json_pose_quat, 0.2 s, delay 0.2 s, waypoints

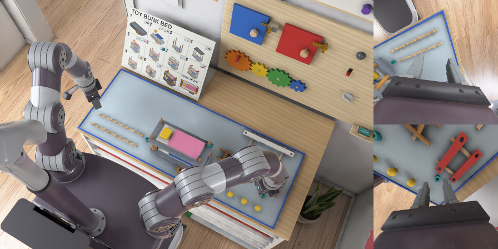R 373 -457 778, -1 1 -100, 73 -68 -1, 34. L 364 316 869, 0 0 -100, 55 83 0, 56. Base. Camera -105 -379 2188, 38 21 -90, 47 -88 -1
{"right": {"position": [0.373, -0.457, 0.778], "rotation": [0.007, -0.917, -0.398, 0.001], "gripper": 0.034}, "left": {"position": [0.364, 0.316, 0.869], "rotation": [0.001, 0.288, 0.958, 0.002], "gripper": 0.056}, "base": [0.000, 0.000, 0.000]}

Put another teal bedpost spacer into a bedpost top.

{"right": {"position": [0.372, -0.464, 0.748], "rotation": [0.003, -0.924, -0.383, 0.001]}, "left": {"rotation": [0.000, 0.289, 0.957, 0.002]}, "base": [0.000, 0.000, 0.001]}
